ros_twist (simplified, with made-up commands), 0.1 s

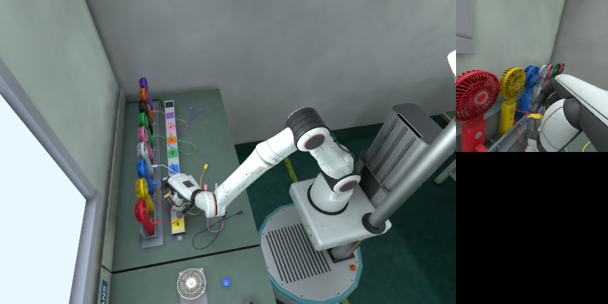R 731 -164 127, 53 -21 -82, 20 -91 37, 0, tips 24 53 154, 27 81 156, 9 65 89, -14 61 79, -32 59 72. Base. Camera 615 476 1137, -15 -62 -77, -97 25 -1

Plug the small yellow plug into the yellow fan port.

twist: {linear: {x: -0.035, y: 0.025, z: 0.021}, angular: {x: -0.42, y: 0.03, z: 0.58}}
gripper: {position: 0.000}
thumb: {thumb_x: 0.000, thumb_y: 0.000, thumb_z: 0.000}
index: {index_x: 0.000, index_y: 0.000, index_z: 0.000}
middle: {middle_x: 0.000, middle_y: 0.000, middle_z: 0.000}
ring: {ring_x: 0.000, ring_y: 0.000, ring_z: 0.000}
little: {little_x: 0.000, little_y: 0.000, little_z: 0.000}
cmd_vel: {linear: {x: 0.000, y: 0.000}, angular: {z: 0.00}}
